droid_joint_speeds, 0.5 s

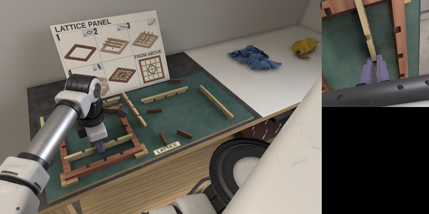R joints -67 94 83 123 83 93 53, 642 34 34, 0 0 -100, -94 33 0, 8. Torso joints 582. Camera 233 204 567, 51 -55 -67, -72 -69 2

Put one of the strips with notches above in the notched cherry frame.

[0.00, -0.01, 0.02, 0.01, 0.02, -0.01, 0.00, 1.00, 0.000]
